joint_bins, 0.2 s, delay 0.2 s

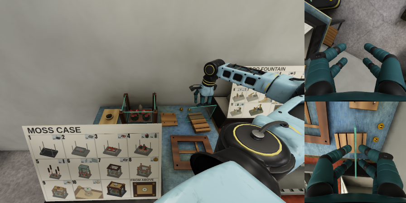R joints 78 109 -86 103 92 -82 25, 308 -564 188, 0 0 -100, 86 -52 0, 13, tips 18 -15 131, 19 14 131, -19 15 131, -19 -15 131. L joints 126 75 -125 103 -82 88 109, 444 393 252, 1 0 -100, 10 100 0, 36, tips 19 26 131, 19 -26 131, -19 -26 131, -19 26 131. Torso joints 749. Base. Head -39 44. Camera 116 -52 653, 56 -45 -70, -62 -78 0

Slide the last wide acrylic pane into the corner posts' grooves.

124 125 123 125 127 137 128 29 128 128 128 128 128 128 128 128 128 128 128 128 128 128 128 128 128 128 128 81 128 128 128 128 128 128 128 128 128 128 128 128 128 128 128 128 128 128
